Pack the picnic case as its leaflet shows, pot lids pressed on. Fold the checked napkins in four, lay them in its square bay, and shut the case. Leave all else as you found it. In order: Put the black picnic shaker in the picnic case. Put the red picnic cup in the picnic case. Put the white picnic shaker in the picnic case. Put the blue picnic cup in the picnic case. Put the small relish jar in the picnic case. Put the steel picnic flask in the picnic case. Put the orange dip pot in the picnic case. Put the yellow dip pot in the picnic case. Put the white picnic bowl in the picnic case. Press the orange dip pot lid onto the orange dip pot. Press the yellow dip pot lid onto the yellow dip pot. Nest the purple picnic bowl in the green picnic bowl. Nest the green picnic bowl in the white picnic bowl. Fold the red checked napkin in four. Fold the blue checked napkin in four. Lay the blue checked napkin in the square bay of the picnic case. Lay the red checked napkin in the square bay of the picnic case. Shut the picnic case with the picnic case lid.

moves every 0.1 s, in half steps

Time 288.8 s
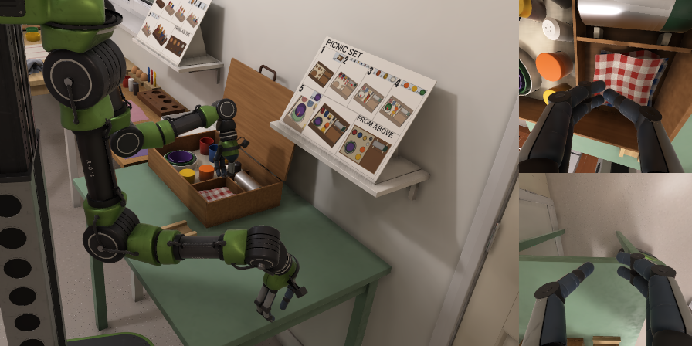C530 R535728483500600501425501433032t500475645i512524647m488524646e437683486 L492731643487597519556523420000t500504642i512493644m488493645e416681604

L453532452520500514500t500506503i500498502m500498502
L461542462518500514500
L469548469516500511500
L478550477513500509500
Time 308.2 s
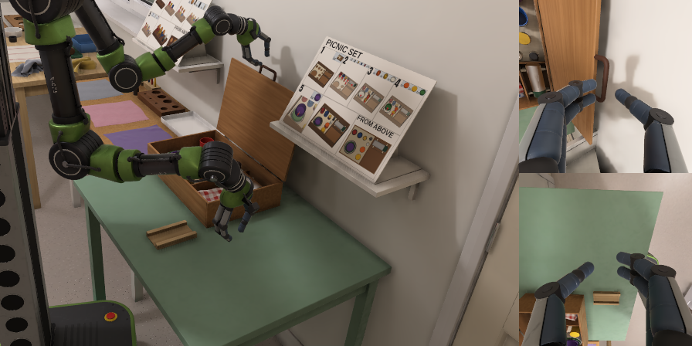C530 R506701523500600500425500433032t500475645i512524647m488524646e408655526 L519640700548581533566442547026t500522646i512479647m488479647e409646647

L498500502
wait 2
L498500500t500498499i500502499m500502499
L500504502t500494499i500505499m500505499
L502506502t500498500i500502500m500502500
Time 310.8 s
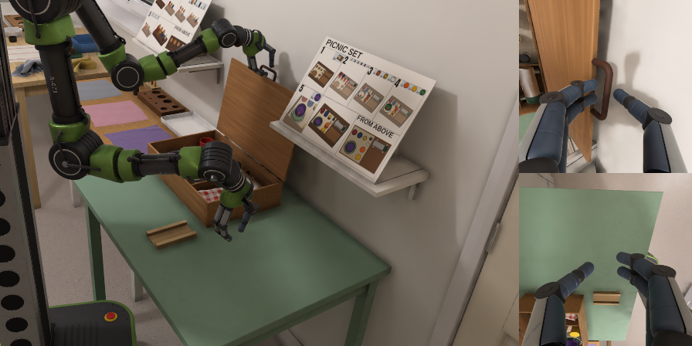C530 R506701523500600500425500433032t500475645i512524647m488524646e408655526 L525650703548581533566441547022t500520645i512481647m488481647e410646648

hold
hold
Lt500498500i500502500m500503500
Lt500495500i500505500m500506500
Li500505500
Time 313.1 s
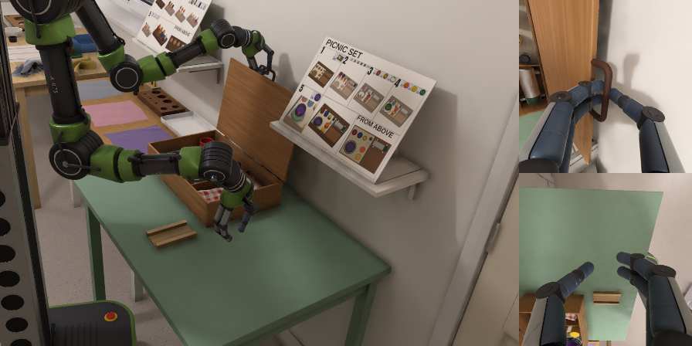C530 R506701523500600500425500433032t500475645i512524647m488524646e408655526 L523650703549581534566441546004t500512645i512491647m488491647e408647648

L450490465503500496500
L441490458
L434492454503500496500
L432496452503500496500
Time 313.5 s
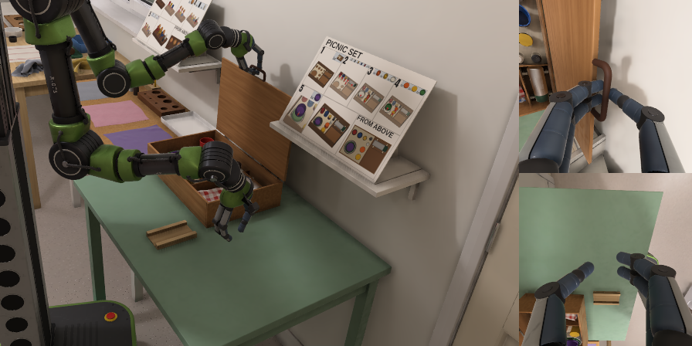C530 R506701523500600500425500433032t500475645i512524647m488524646e408655526 L514649696550579535565439545004t500511645i512490647m488490648e399651643

L432500452503500495500i500508497m500509496
L433502450
L433506450503500496500
L432510452503500496500t500494497i500508496m500510495
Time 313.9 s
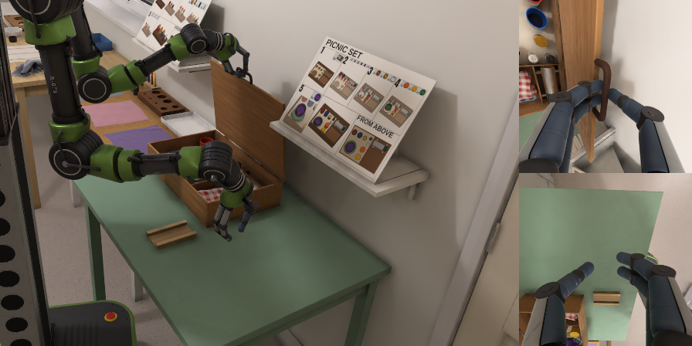C530 R506701523500600500425500433032t500475645i512524647m488524646e408655526 L503650689552577536563437544004t500511645i512490647m488490648e385654638

L433512450503500495500
L432516452503500495500
L434520452
L434522452503500496500
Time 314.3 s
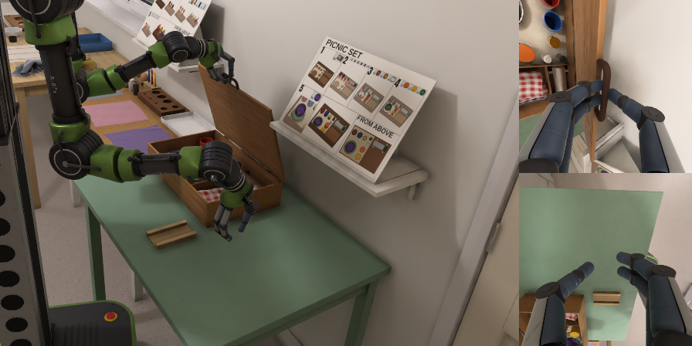C530 R506701523500600500425500433032t500475645i512524647m488524646e408655526 L490654680555575538561434543003t500510644i512490647m488490647e370655634

L436526453503500496500
L436528453503500495500
L438532453503500495500
L440536453t500495499i500509496
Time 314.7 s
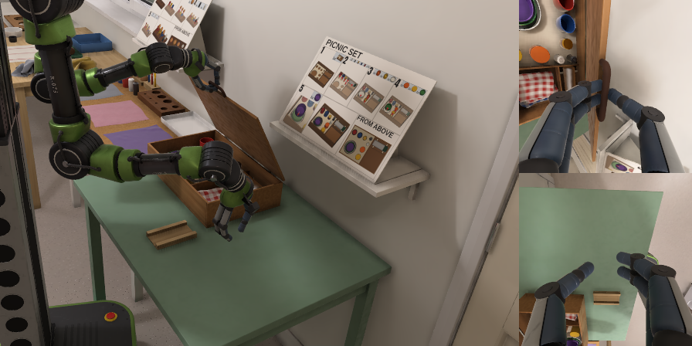C530 R506701523500600500425500433032t500475645i512524647m488524646e408655526 L480659673556573539560432542003t500510644i512490647m488490647e354654632

L440538455503500496500
L442540456503500496500
L444544456503500495500
L445546458503500495500
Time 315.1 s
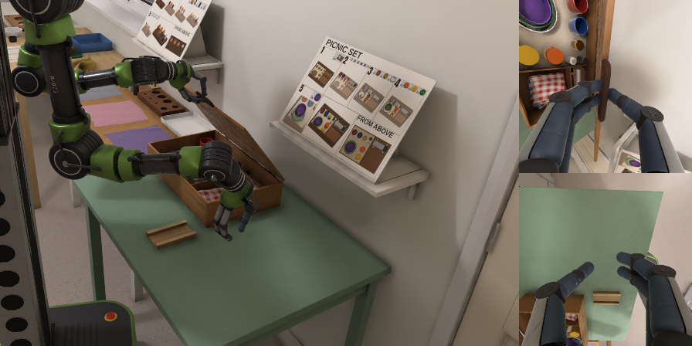C530 R506701523500600500425500433032t500475645i512524647m488524646e408655526 L469668665558570541558429540003t500510645i512490647m488490647e340650634

L447550459503500495500
L449552461
L451556462503500496500
L452558464503500496500
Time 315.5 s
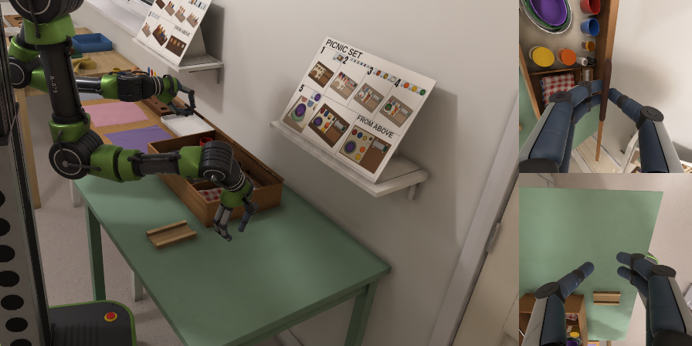C530 R506701523500600500425500433032t500475645i512524647m488524646e408655526 L460678659560568542556427539003t500510645i512490647m488490647e331647639

L454562464503500496500
L458564467503500495500
L459566469
L463568472503500496500
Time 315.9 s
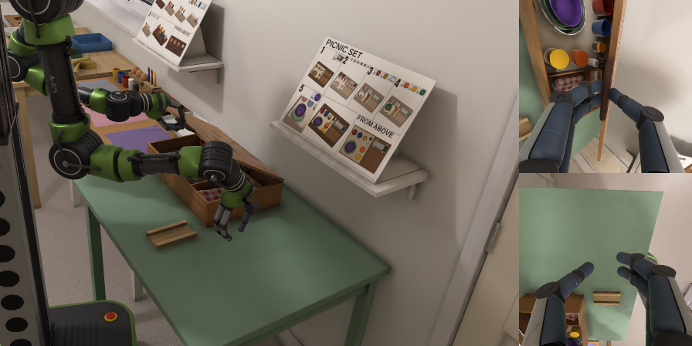C530 R506701523500600500425500433032t500475645i512524647m488524646e408655526 L453688654562566543554424538003t500511645i512490647m488490647e329645647

L465570473503500496500
L466572475503500496500
L470574478503500496500
L473576480503500496500
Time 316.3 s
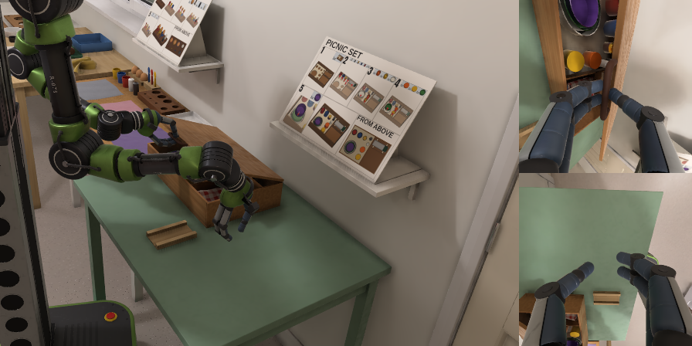C530 R506701523500600500425500433032t500475645i512524647m488524646e408655526 L447703650564563544551422536004t500511645i512491647m488491647e332645653

L477574481503500496500
L481568484503500496500
L484556489
L487544491
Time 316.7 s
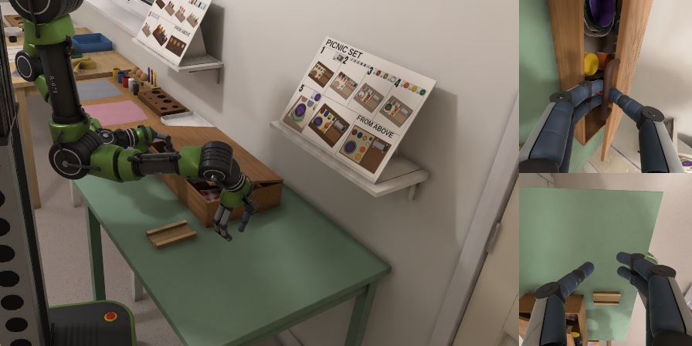C530 R506701523500600500425500433032t500475645i512524647m488524646e408655526 L444716648566560545549420534003t500512645i512491647m488491647e339647654

L491530492502498500500
L493516495
hold
L495500497
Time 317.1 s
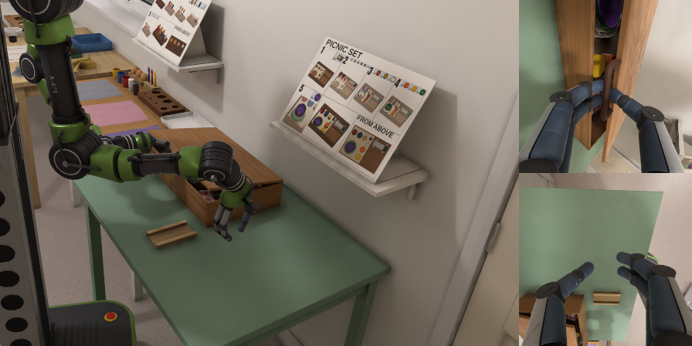C530 R506701523500600500425500433032t500475645i512524647m488524646e408655526 L444720647566560546549420534004t500512646i512491647m488491647e341648654

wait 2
L495502497
L495506497
L495510497
L496512497500500498500
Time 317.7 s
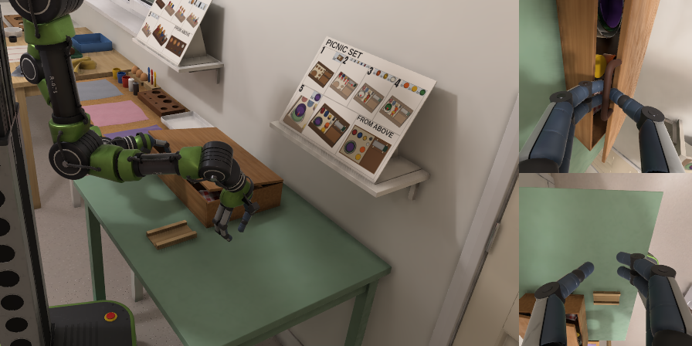C530 R506701523500600500425500433032t500475645i512524647m488524646e408655526 L443721647566560546549420534004t500512646i512491647m488491647e342649654

L496512497
L496512497
L496512497t500492497m500507497
L496512497
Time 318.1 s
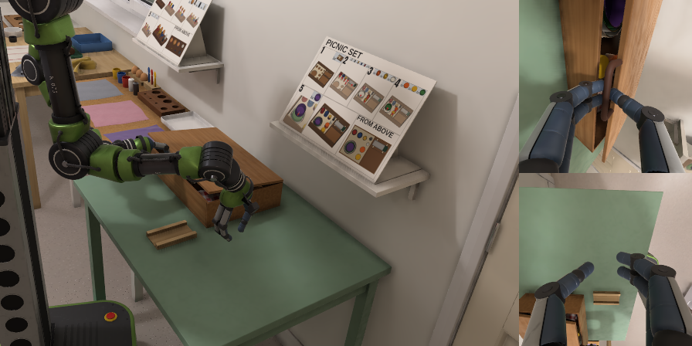C530 R506701523500600500425500433032t500475645i512524647m488524646e408655526 L443723647567559545549419534003t500512646i512492646m488492646e343649653

L496512497
L496512497
L496512497
L496512497
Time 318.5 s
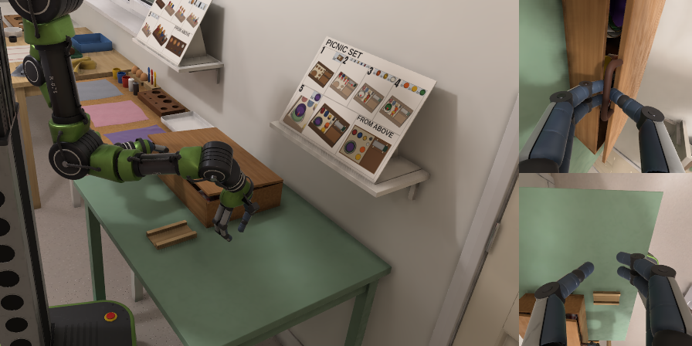C530 R506701523500600500425500433032t500475645i512524647m488524646e408655526 L443726647567559546549419534003t500512646i512492646m488492646e345650652

L498512500502498498500
L498512500
L496514497
L496514497
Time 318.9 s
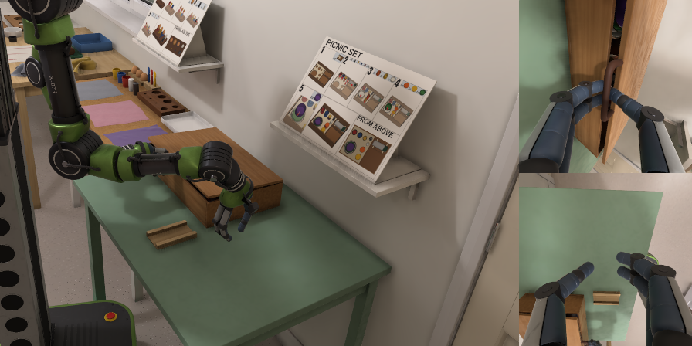C530 R506701523500600500425500433032t500475645i512524647m488524646e408655526 L443729647567558546548419533002t500512646i512492646m488492646e347651651

L496512499500500500500
L498512500
L496510499
L496508497
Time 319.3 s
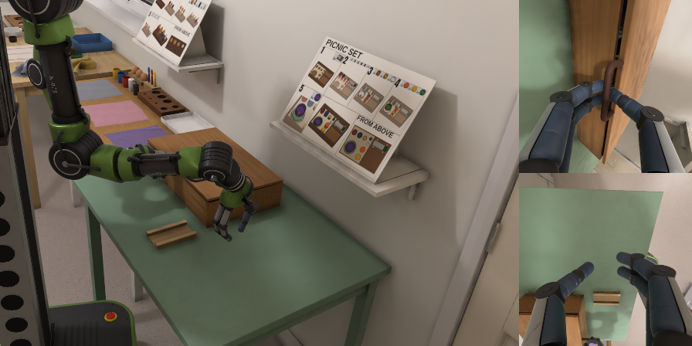C530 R506701523500600500425500433032t500475645i512524647m488524646e408655526 L443731647567558546548419533002t500511645i512492646m488492646e348651650

L496506497
L498504500
L498502500
L498502498500500498500
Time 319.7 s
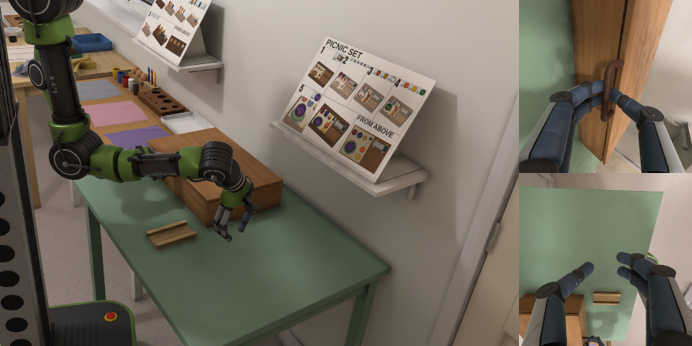C530 R506701523500600500425500433032t500475645i512524647m488524646e408655526 L443732647567558546548419533002t500511645i512492646m488492646e349652650

L496502497
L498502498
L498502500
L498504500
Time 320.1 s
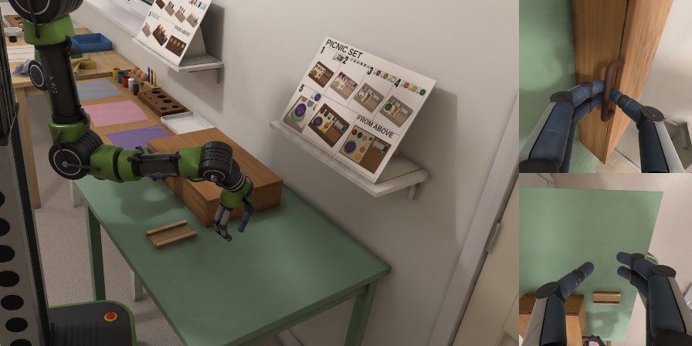C530 R506701523500600500425500433032t500475645i512524647m488524646e408655526 L443733647567558546547418533001t500511645i512493646m488493646e350652649

L496504499
L496504499i500504499m500504499
L496504499
L496504499t500492496i500502499m500502499
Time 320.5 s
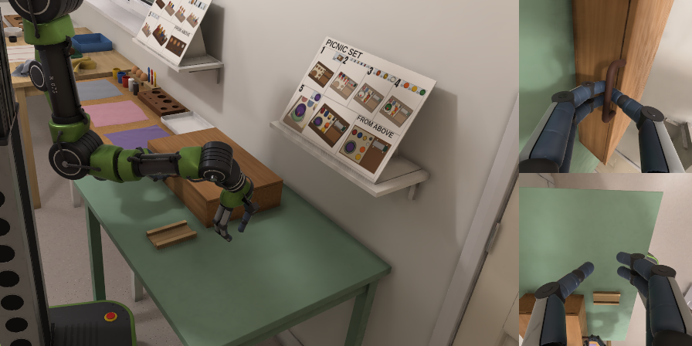C530 R506701523500600500425500433032t500475645i512524647m488524646e408655526 L443734647568557546547418533000t500511645i512495645m488495645e350652649

L496496499
hold
hold
hold
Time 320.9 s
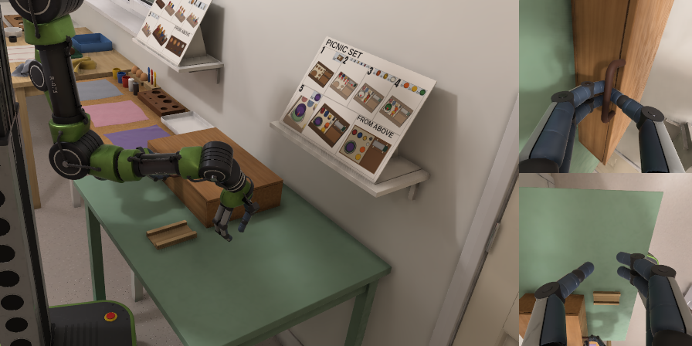C530 R506701523500600500425500433032t500475645i512524647m488524646e408655526 L444733647567558546547418533000t500511645i512495645m488495645e350652649

L495498497
hold
L498498500
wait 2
L495498497t500494498
Lt500495498
Lt500498499i500501500m500501500
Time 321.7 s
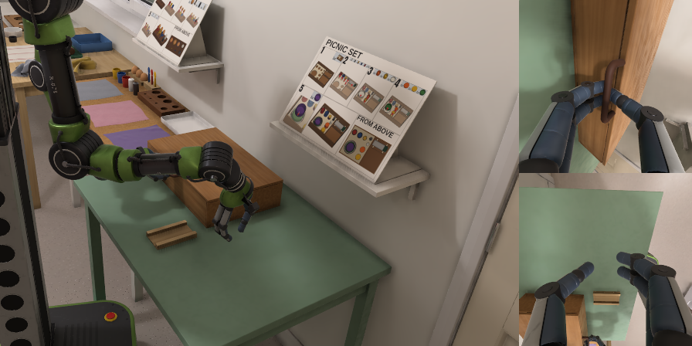C530 R506701523500600500425500433032t500475645i512524647m488524646e408655526 L444733647567558546547418533000t500510645i512495645m488495645e350652648

Lt500500499i500499500m500499500
Lt500502500i500498500m500498500
L496498499t500502500i500497500m500497500
Lt500503500i500496500m500496500
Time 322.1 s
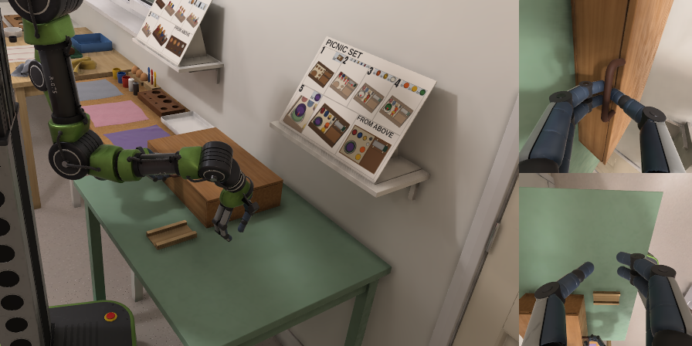C530 R506701523500600500425500433032t500475645i512524647m488524646e408655526 L444733647567558546547418533004t500513645i512492645m488492646e350652649

Lt500510500i500489500m500488500
Lt500513500i500487501m500486501
Lt500508500i500489501
hold
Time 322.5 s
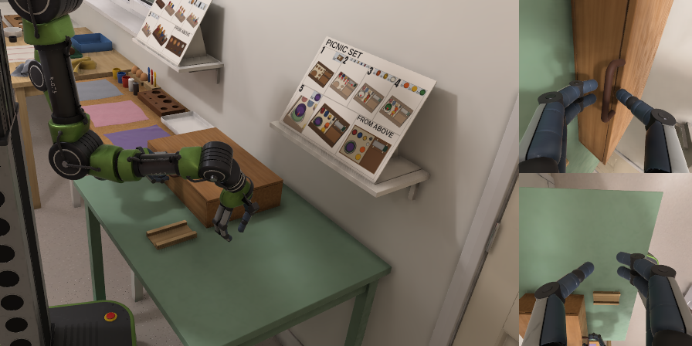C530 R506701523500600500425500433032t500475645i512524647m488524646e408655526 L444733647567558546547418533027t500524645i512480646m488480646e350652649

L498500500
Li500498500
Lm500499500
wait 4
L500500502
hold
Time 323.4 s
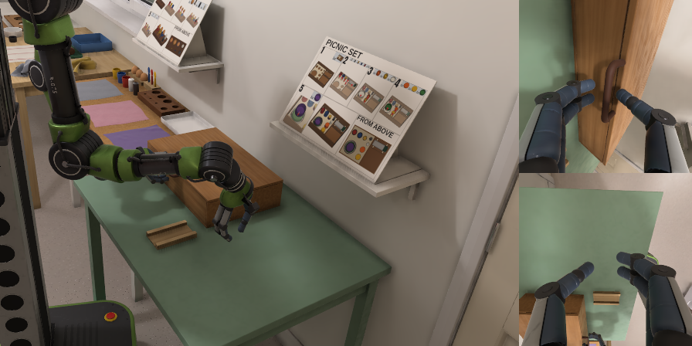C530 R506701523500600500425500433032t500475645i512524647m488524646e408655526 L444733647567558546547418533030t500524645i512477646m488477647e350652648

hold
L498500500
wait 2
Rt500494500i500506500m500506500 L489494494t500507500i500493500m500493500
Rt500486500i500515500m500514500 L480488488t500515500i500485500m500485500
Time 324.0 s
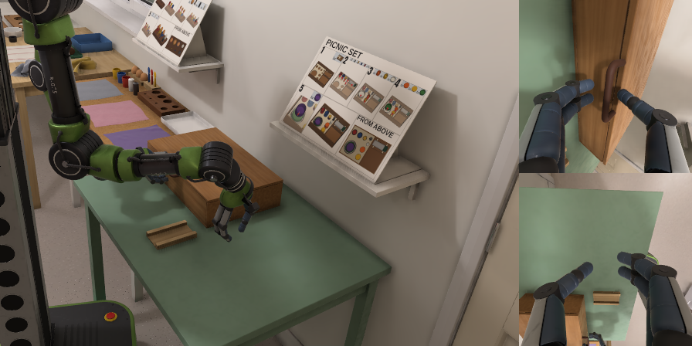C530 R506701523500600500425500433038t500472645i512527647m488527647e408655526 L443733647567558546547418533037t500528645i512473646m488474647e350652649

Rt500479500i500522500m500522500 L469478482t500522500i500478500m500478500
Rt500475500i500526500m500526500 L464468478t500525500i500474500m500474500
Rt500479500i500521499m500521500 L461456480497500504500t500521500i500478500m500478500
Ri500513499 L460444488495500507500
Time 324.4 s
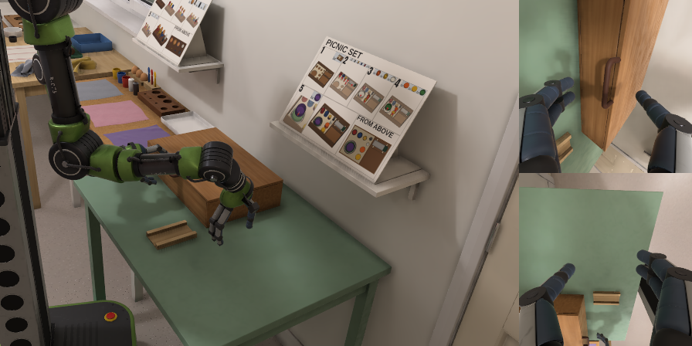C530 R506701523500600500425500433093t500444646i512554647m488554647e408655526 L437727643567559546548419534093t500555645i512445647m488446647e349650657

L464436499491500513500
L466432507491500515500
L469430510491500516500
L471430513489500516500
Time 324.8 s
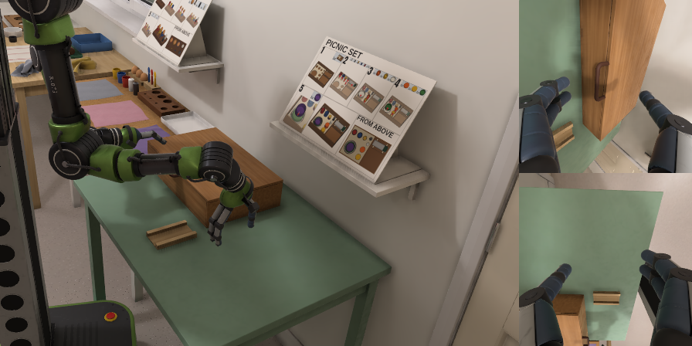C530 R506701523500600500425500433099t500441646i512558647m488557647e408655526 L431716644561566543555425538099t500559645i512442647m488442647e343644669

L473430513489500516500
L473432513489500514500
L475438511491500513500
L480448510492500511500
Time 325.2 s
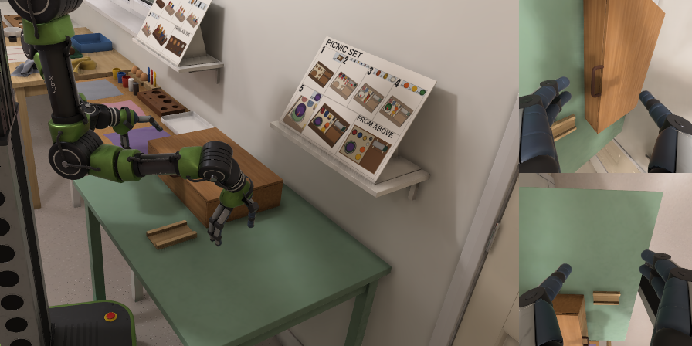C530 R506701523500600500425500433099t500441646i512558647m488557647e408655526 L426703647553576537562435543099t500559645i512442647m488442647e334637676

L484462507494500509500
L489472506
L493484503497500504500
L496492501
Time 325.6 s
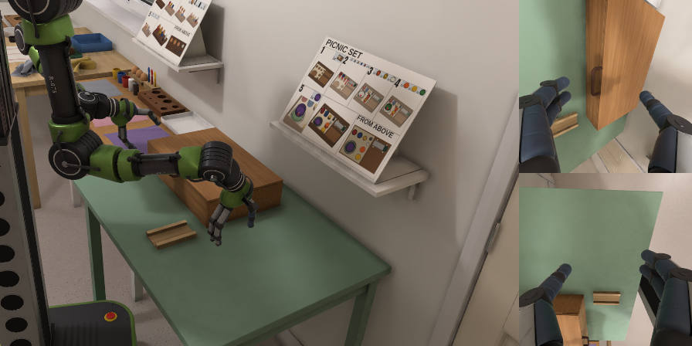C530 R506701523500600500425500433099t500441646i512558647m488557647e408655526 L424699648550579535565439545099t500559645i512442647m488442647e329634677

hold
hold
hold
hold
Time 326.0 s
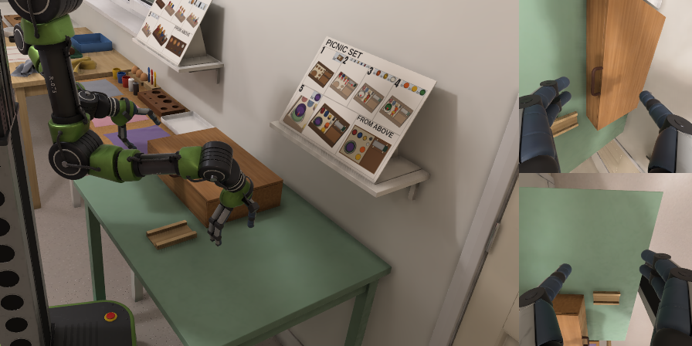C530 R506701523500600500425500433099t500441646i512558647m488557647e408655526 L424699648550579535565439545099t500559645i512442647m488442647e329634677

hold
hold
hold
hold
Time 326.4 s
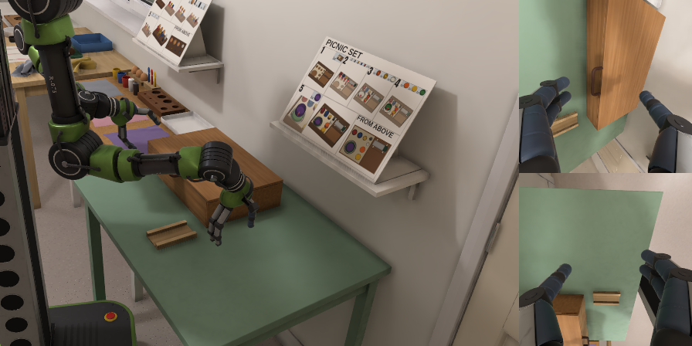C530 R506701523500600500425500433099t500441646i512558647m488557647e408655526 L424699648550579535565439545099t500559645i512442647m488442647e329634677

done
